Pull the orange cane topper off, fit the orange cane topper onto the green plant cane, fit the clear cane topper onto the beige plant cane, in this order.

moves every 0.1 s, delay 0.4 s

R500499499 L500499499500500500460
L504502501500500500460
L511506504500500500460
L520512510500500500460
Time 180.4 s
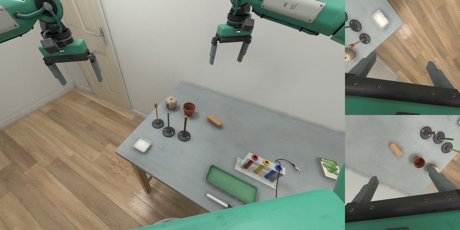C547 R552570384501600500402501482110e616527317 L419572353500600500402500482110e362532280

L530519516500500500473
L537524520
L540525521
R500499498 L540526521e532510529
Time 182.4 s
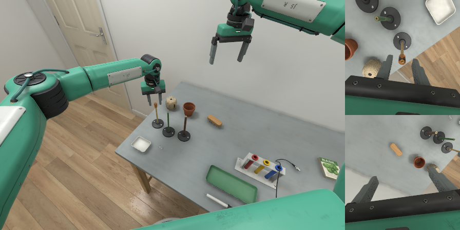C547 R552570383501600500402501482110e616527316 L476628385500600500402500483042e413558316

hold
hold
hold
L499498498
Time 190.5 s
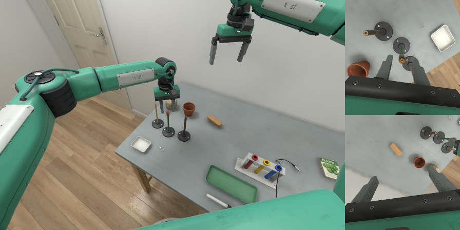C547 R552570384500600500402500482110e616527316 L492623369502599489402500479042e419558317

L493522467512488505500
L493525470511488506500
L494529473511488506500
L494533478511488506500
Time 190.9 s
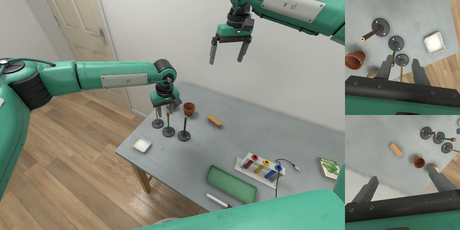C547 R552570384501600500402501482110e616527317 L490620357497600507408500462042e409549314

L494537484510488507500
L495538489510488508500e528516508
L497537494509488508500
L497533497508490507500
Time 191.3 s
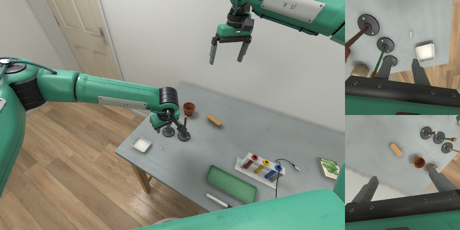C547 R552570384501600500402500482110e616527317 L487632345485596524416500446042e408548314

L497527498505494505500
L498517499502497502500
L499508499
hold
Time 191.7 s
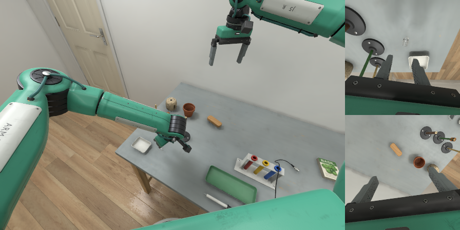C547 R552571384500600500402500482110e616528317 L485651342469589533427500431042e419557317

hold
L499500499501500500500
L497506500
L495513502
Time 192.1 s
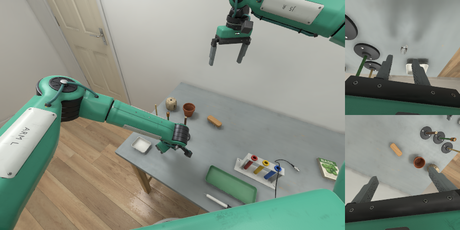C547 R552571384501600500402501482110e616528317 L485657342464587534430500428042e424563318

L494518503
L494518502500500501500
L496514501
L498510501
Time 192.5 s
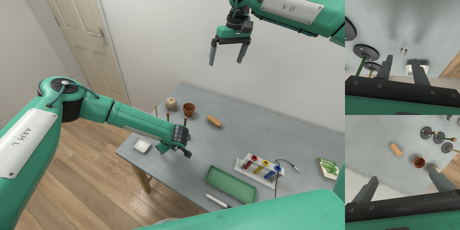C547 R552571384500600500402500482110e616528317 L484659342464586535430500428042e424564318

hold
L499500499
hold
hold
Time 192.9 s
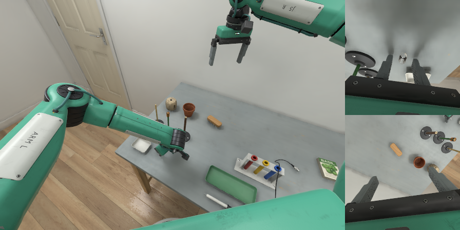C547 R552571384501600500402500482110e616528317 L482667343463586535430499428042e425568317

L499499499501500499460
L499499499501500499460
L499499499500500500460
L500499499500500500478
hold
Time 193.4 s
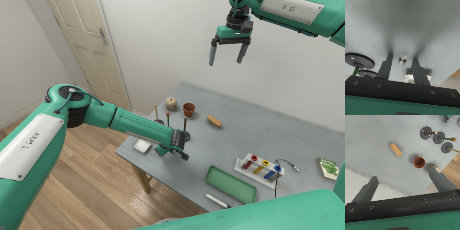C547 R552571384501600500402500482110e616528317 L482668344463586535430500428042e425569317

hold
L499499499
hold
hold
L498493495
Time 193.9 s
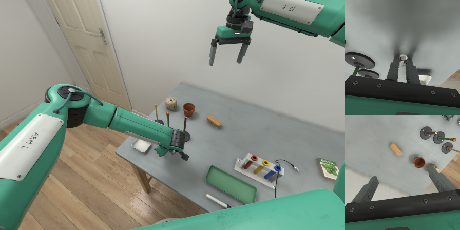C547 R552571384501600500402500482110e616528317 L482668344464586536430500428015e424569317

L497486489499500499500
L496480485495498495500
L495475483491496491500
L495470491490495489500
L495469502489494488500
L496470513488494487500
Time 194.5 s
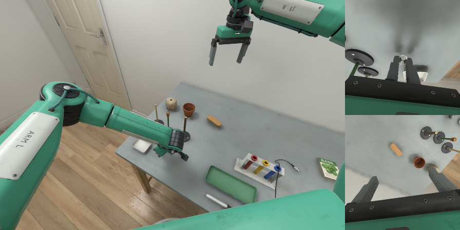C547 R552571384500600500402500482110e616528317 L481664341465587534430501428015e422567317

L497472519489494486500
L496473522490494486500
L496473523490495486500
L497473523490495486500
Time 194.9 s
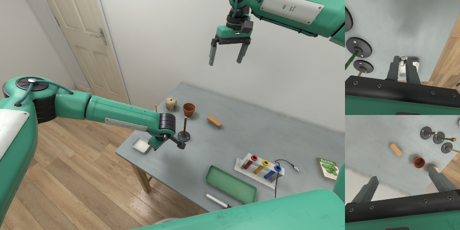C547 R552571384501600500402500482110e616528317 L480651339479596517437500423015e409561315

L498473523490494486500
L497473523491494486500
L497472523492494485500
L497472523492494485500
